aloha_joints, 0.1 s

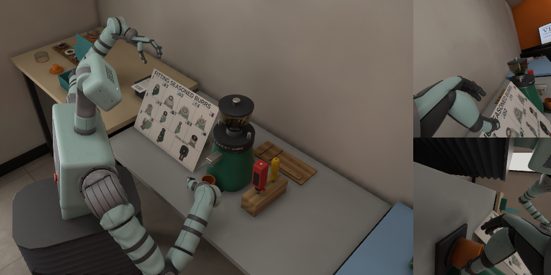R joints 27 37 -19 120 104 -80 -80, 442 -79 61, 59 48 -65, -62 78 1, 75, tips 13 -5 105, 18 83 106, 3 83 105. L joints 6 75 53 105 149 -96 37, 401 407 371, 14 -60 -79, -89 27 -37, 49, tips 13 -8 105, 18 -70 106, 3 -70 105. Torso joints 173. Base. Camera 84 -1029 1193, 28 70 -66, 93 -36 1
[0.111, 1.306, 0.926, 1.829, 2.593, -1.679, 0.639, 0.61, 0.013, -0.008, 0.105, 0.018, -0.070, 0.106, 0.003, -0.070, 0.105, 0.476, 0.652, -0.325, 2.086, 1.815, -1.395, -1.392, 0.93, 0.013, -0.005, 0.105, 0.018, 0.083, 0.106, 0.003, 0.083, 0.105, 0.173, 0.000, 0.000, 0.000]

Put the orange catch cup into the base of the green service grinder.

[0.112, 1.307, 0.924, 1.827, 2.592, -1.678, 0.638, 0.61, 0.013, -0.008, 0.105, 0.018, -0.070, 0.106, 0.003, -0.070, 0.105, 0.433, 0.702, -0.296, 2.164, 1.850, -1.390, -1.322, 0.93, 0.013, -0.005, 0.105, 0.018, 0.083, 0.106, 0.003, 0.083, 0.105, 0.172, 0.000, 0.000, 0.000]
